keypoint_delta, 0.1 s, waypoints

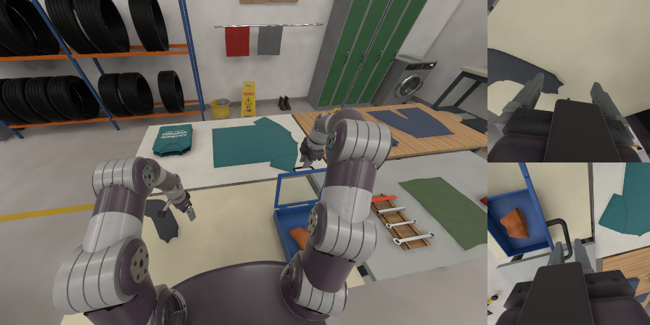R 276 526 517, -2 99 14, -15 -14 98, 24. L -278 712 376, -1 100 1, 81 1 -58, 94. Base. Camera 1648, 0 71 70, 100 0 0

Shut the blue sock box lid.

R497525500500499501500499501 L499500500502499500501501499 B501501500
